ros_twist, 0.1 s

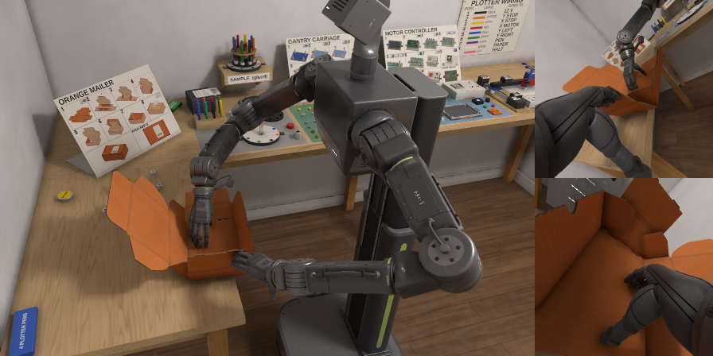R 472 -24 862, 1 0 -100, 28 96 1, 81, tips 13 -9 103, 18 88 104, 3 93 103, -10 93 100, -24 91 84. L 378 250 942, 18 -29 -94, -50 80 -34, 81, tips 13 21 97, 17 -99 98, 3 -102 98, -11 -101 95, -23 -97 79. Base. Camera 522 986 1769, -18 -80 -57, -98 22 1

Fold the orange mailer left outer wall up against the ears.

right_twist: {linear: {x: 0.000, y: 0.000, z: 0.000}, angular: {x: 0.00, y: 0.00, z: 0.00}}
right_gripper: {position: 0.081}
right_thumb: {thumb_x: 0.000, thumb_y: 0.000, thumb_z: 0.000}
right_index: {index_x: 0.000, index_y: 0.000, index_z: 0.000}
right_middle: {middle_x: 0.000, middle_y: 0.000, middle_z: 0.000}
right_ring: {ring_x: 0.000, ring_y: 0.000, ring_z: 0.000}
right_little: {little_x: 0.000, little_y: 0.000, little_z: 0.000}
left_twist: {linear: {x: 0.032, y: -0.128, z: 0.006}, angular: {x: -0.07, y: 0.01, z: -0.49}}
left_gripper: {position: 0.081}
left_thumb: {thumb_x: 0.000, thumb_y: 0.000, thumb_z: 0.000}
left_index: {index_x: 0.000, index_y: 0.000, index_z: 0.000}
left_middle: {middle_x: 0.000, middle_y: 0.000, middle_z: 0.000}
left_ring: {ring_x: 0.000, ring_y: 0.000, ring_z: 0.000}
left_little: {little_x: 0.000, little_y: 0.000, little_z: 0.000}
cmd_vel: {linear: {x: 0.000, y: 0.000}, angular: {z: 0.00}}
